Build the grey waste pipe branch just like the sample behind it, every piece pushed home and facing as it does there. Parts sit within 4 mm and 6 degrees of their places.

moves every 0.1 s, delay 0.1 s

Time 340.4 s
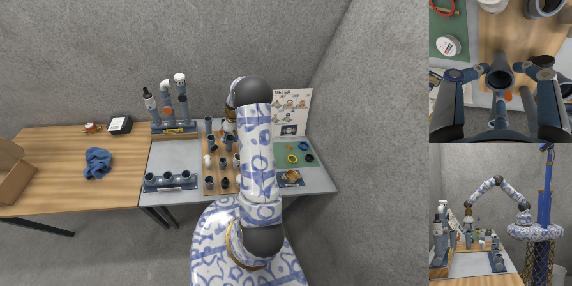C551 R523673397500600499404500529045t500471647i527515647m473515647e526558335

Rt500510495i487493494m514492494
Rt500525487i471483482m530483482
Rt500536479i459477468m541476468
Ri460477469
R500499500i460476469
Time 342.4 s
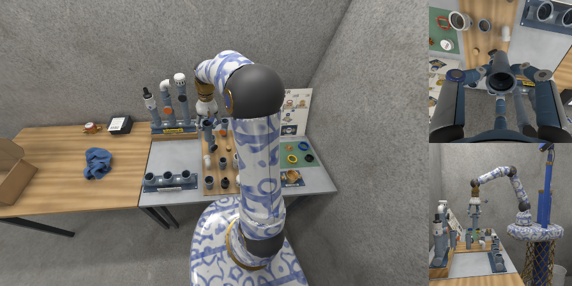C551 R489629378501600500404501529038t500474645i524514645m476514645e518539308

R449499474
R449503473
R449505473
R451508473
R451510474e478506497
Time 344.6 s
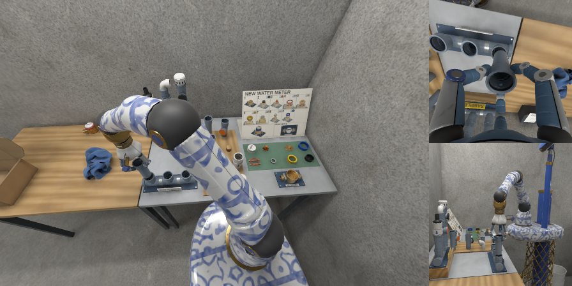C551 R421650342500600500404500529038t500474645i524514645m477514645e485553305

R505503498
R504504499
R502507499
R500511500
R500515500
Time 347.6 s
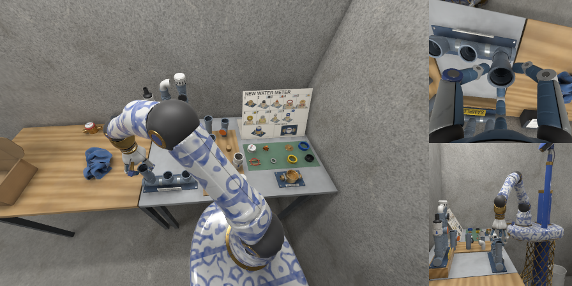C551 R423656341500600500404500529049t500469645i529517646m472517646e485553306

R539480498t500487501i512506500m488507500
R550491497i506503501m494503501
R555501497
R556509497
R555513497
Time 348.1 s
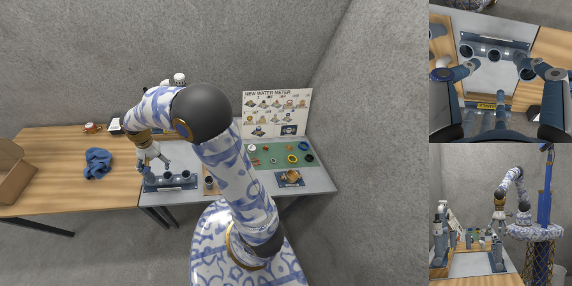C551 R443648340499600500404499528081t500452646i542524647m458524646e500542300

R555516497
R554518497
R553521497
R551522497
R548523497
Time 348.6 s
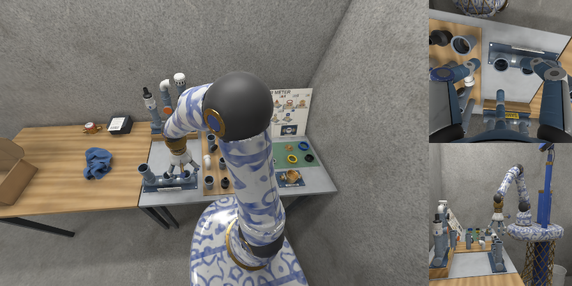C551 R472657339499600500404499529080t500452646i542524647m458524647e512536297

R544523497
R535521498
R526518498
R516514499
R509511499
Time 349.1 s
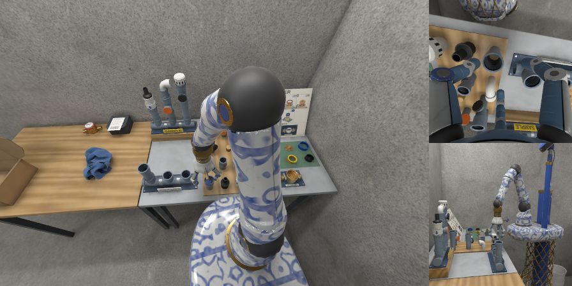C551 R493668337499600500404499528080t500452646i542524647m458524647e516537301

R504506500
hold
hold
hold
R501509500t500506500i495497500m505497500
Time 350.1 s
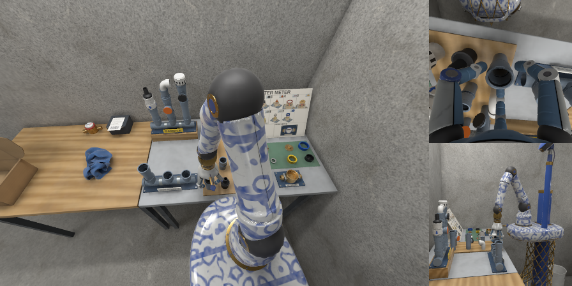C551 R496681337500600500404500529048t500469646i528517647m472516647e511543312

R500504500t500504499i494496498m506497498
R500501500t500515494i480488490m520488490
Rt500528485i465480476m535479476
Rt500535479i458476467m542476467
Rm541476468
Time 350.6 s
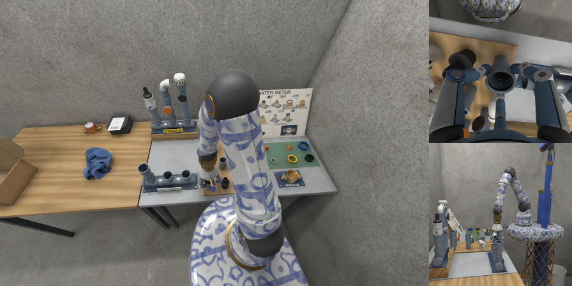C551 R496682337500600500404500529038t500473646i524514646m476513646e511543313

R500499500i460476468
R500494500m540476468
R500486500t500533481
R500477499
R499470500e510484472
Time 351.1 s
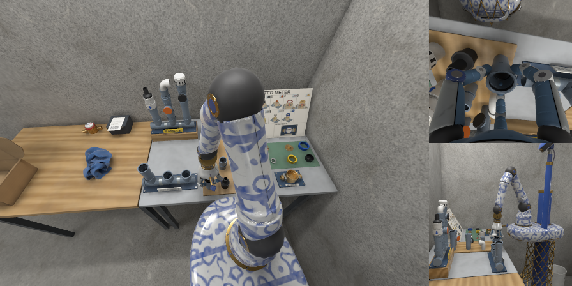C551 R496679337500600500404500529038t500474645i524515646m477514646e512542311

R495462501
R489458501
R476462503
R461471505
R450482506
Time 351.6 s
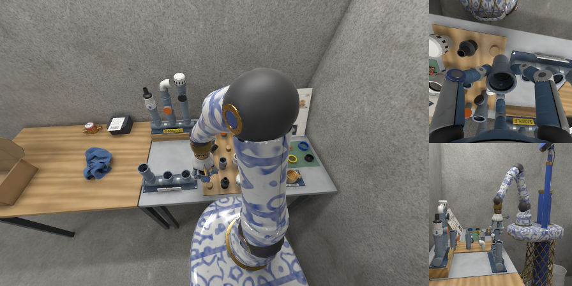C551 R489659338500600500404500529038t500474645i524515646m477514646e517534295

R447489506
R447494506
R447498506
R449501506
R454503506
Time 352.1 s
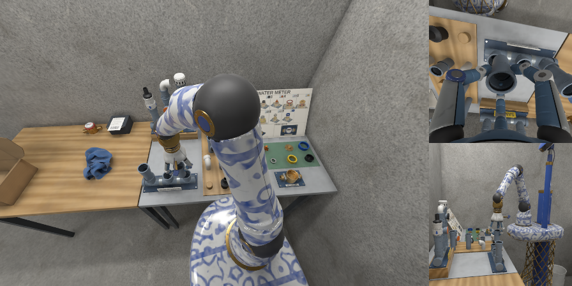C551 R461655341501600500404501529038t500474645i524515646m477514646e507538299

R462505504
R470507503
R481508502
R490507502
R497504501i460474468
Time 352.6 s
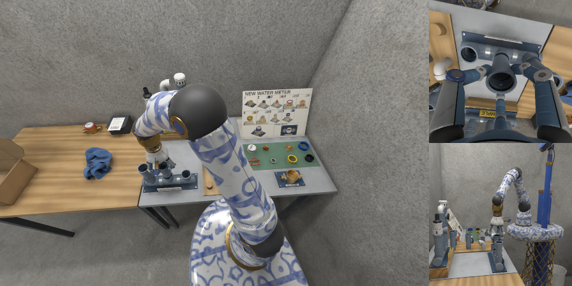C551 R445658342501600500404501529038t500474645i524515646m477514646e496545304

hold
hold
hold
R501502500
R502505501501500501500
R502509501
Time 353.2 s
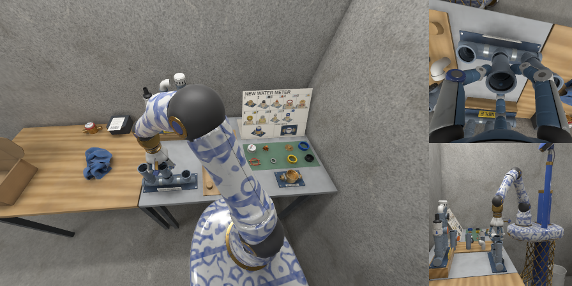C551 R445659343500600500404500529038t500474645i524514646m477514646e496546305

R501513500
R500517500
R500518500
R500518500
R500517500
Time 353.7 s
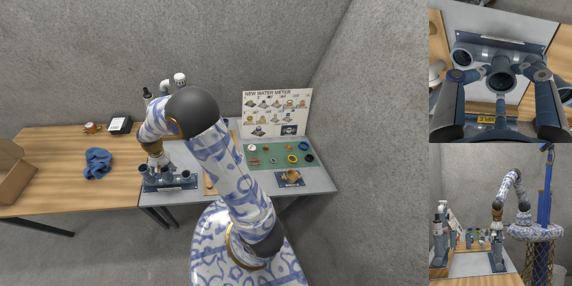C551 R445667343499600501404499529038t500474645i524514646m477514646e493548307

R500515500
R501512499i459476468
R500515500
R500516499
hold
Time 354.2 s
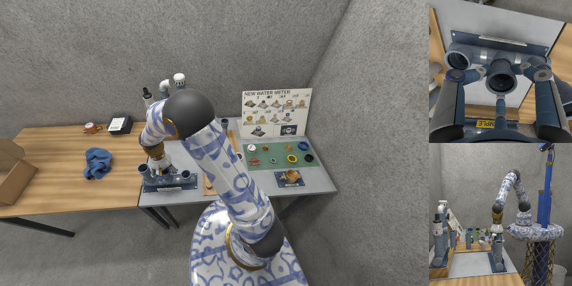C551 R445671343499600501404498529037t500474645i523515645m477514645e491550310

hold
R500508500
R500501500
R500498499
R500496499
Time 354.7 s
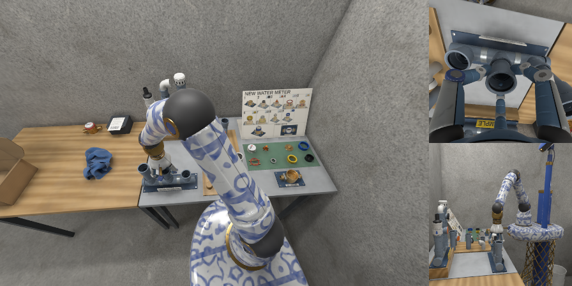C551 R445670343499600501404499528038t500474645i523514645m477514645e492550309

hold
R500496499500500500500
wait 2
R500497499t500518492i477486488m523487488
R500498499t500501500i499500500m501500500
Rt500499500i501500500m499500500
Rt500499500i501500500m499500500
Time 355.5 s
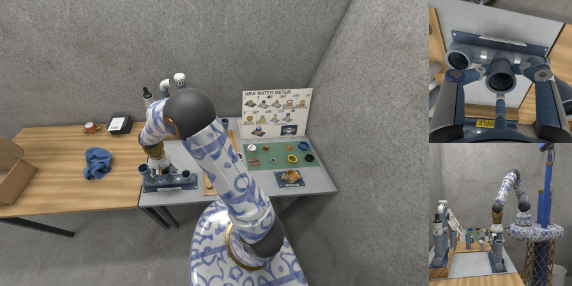C551 R445670343499600501404499528041t500472645i524515646m475515646e492550309

R500494500t500499499i501500499m500500499
R501487500t500498499i502501499m499501499
R501477501t500490500i508504500m493505500
R502469503t500483501i514508500m487508500
R508467513t500483501i516508500m485508500
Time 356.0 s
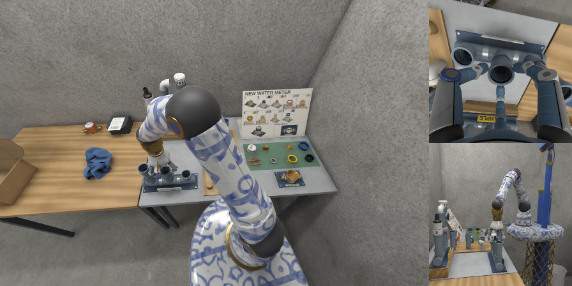C551 R445663343499600501404499528054t500465645i530518646m469518646e494547307

R515471526t500490501i510505501m491505501
R522478537499500499500t500497500i504502500m496502500
R526485543
R528491546
R528495547
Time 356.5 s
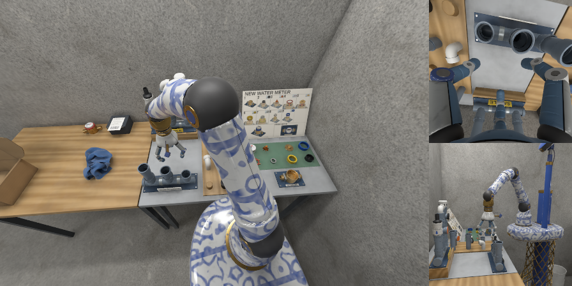C551 R457651362500600500404500528080t500452646i542524646m458524646e503545311

R528496547
R528497548
R529497548
R529498547
R528499547
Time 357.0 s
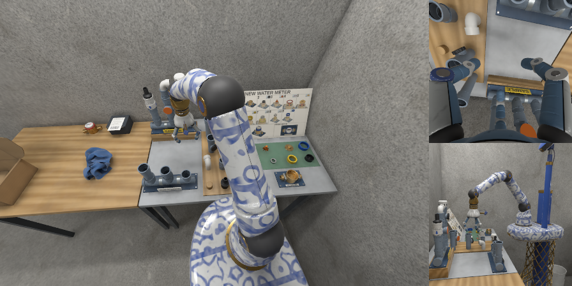C551 R470649385500600499404500528081t500452646i542524646m458524646e506550321

R528500547
R528501547
R528502546
R526503544
R524503540
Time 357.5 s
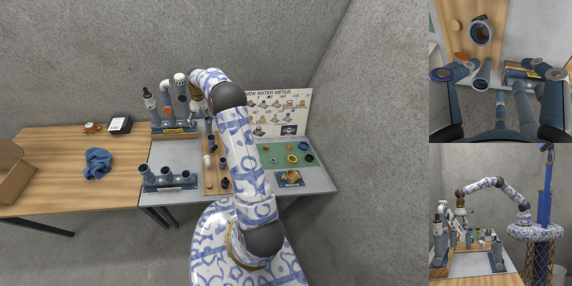C551 R484649410500600499404500528081t500452646i542524646m458524646e511562335

R520505533
R515506526
R510506518
R505506510
R502504504501500499500
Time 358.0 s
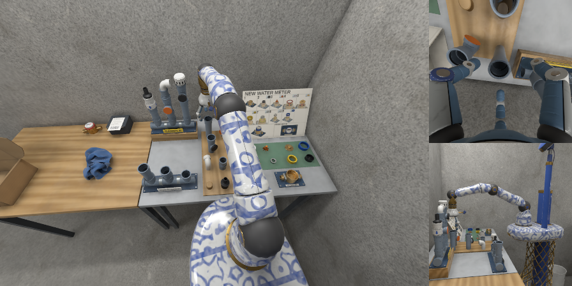C551 R493652424499600499404500528081t500452646i542524646m458524646e514578346

hold
hold
R500499500
R500501500t500503500i498498500m503499500
R499508500t500508500i493496500m507496500
R499516500t500512500i489494500m510494500
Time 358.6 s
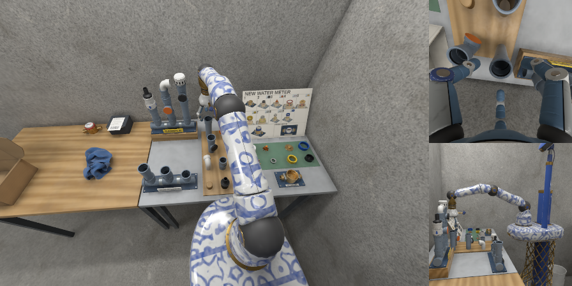C551 R493653425500600500404500528078t500454646i541524646m459524646e514580347

R499521500t500512500i490494500m510494500
R499521499t500511500i490494500m510494500
R499516499t500511500i490494500m510494500
R500509500t500511500i490494500m510494500
R500504500t500504500i492495500m504498500
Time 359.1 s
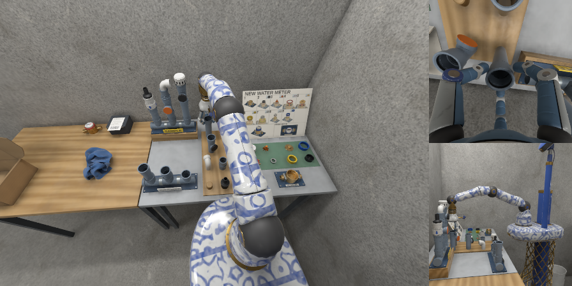C551 R493662424500600500404500528046t500470646i528516646m473516646e514582348

Rt500506498i493496497m508495497
R500502500t500520491i476486487m526485486
Rt500533481i463479472m539478471
Rt500536478i459477467m542476466
R500500500m541476467
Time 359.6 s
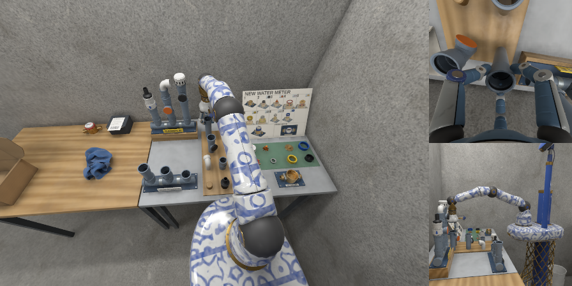C551 R493663425500600500404500528038t500474646i524514646m476514646e514582348

R500494500i460475468m541476468
R500486500t500534480
R500475500
R500467498
R498459495
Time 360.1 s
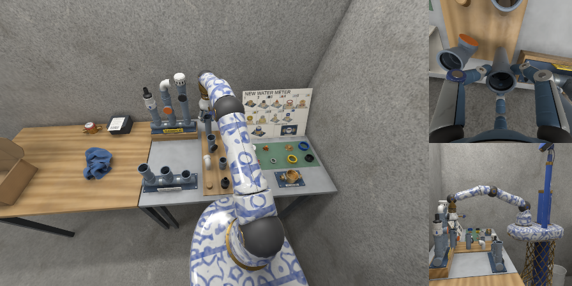C551 R493658425500600500404500528038t500474645i523515646m476514646e514581347

R496453490
R494452480
R491454471
R488461461
R486470455e497456461
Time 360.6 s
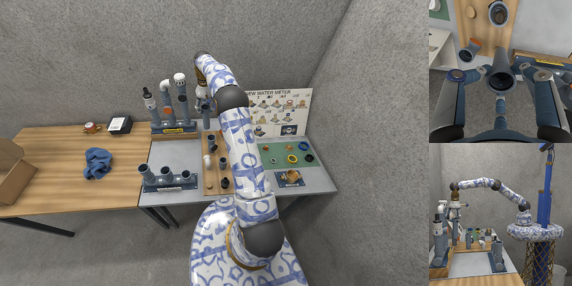C551 R489633415500600501404500528038t500474645i523515646m476514646e514561335

R484480450499500501500
R483487447
R483495446
R483500445
R482505445
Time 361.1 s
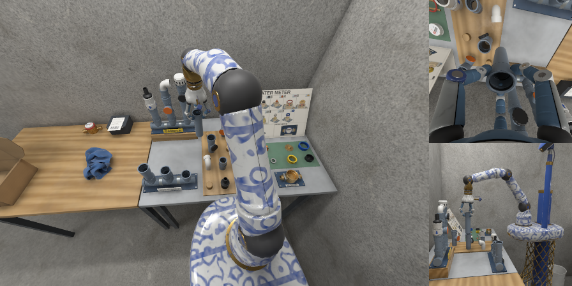C551 R482625391499600501404499528038t500474645i523515646m476514645e514545317

R483508446
R483512447
R483514448i461474468m541477468
R484516451
R486518456
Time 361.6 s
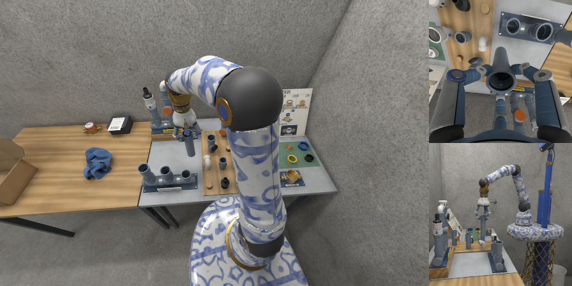C551 R473630362500600501404499528038t500474645i523515646m476514645e516536300

R489518465
R491515474
R494512483
R497510491
R500506496
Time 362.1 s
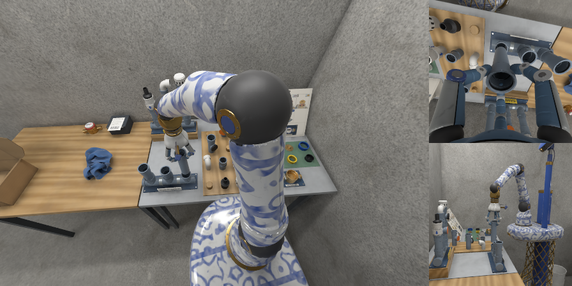C551 R467639345500600500404500528038t500474645i524514646m477514645e515534294

hold
R500499500
hold
R500500501
R501502501
